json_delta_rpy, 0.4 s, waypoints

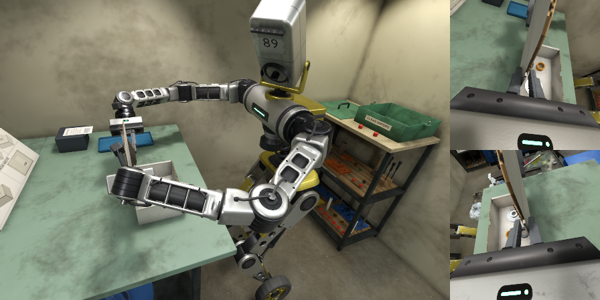R 562 -79 162, -1 82 -57, 100 1 0, 16. L 561 83 161, 1 -82 -57, -100 -1 1, 15. Base. Camera 530 660 599, -35 -78 -52, -93 37 7

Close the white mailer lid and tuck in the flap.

{"right": {"position": {"x": 0.1, "y": 2.9, "z": 0.0}, "rotation": {"roll": -0.1, "pitch": -0.1, "yaw": -0.2}, "grip": 0.00}, "left": {"position": {"x": -0.4, "y": -3.3, "z": 0.2}, "rotation": {"roll": 0.1, "pitch": -0.1, "yaw": 0.0}, "grip": 0.00}, "base": {"forward": 0.0, "left": 0.1, "turn_left": 0.0}}
